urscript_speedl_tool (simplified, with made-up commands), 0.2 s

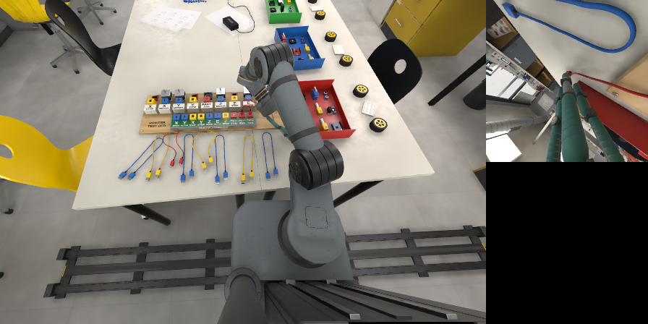R 214 655 456, 65 51 -56, -39 86 32, 25. Base. Head 0 63. Camera 699, 0 89 45, 100 0 0

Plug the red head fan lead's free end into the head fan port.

speedl(in_tool([0.001, -0.034, 0.079, 0.00, -0.08, -0.05]), a=5)
rq_move(217)
set_base([0.000, 0.000, 0.00])
set_head([0.00, 0.00])
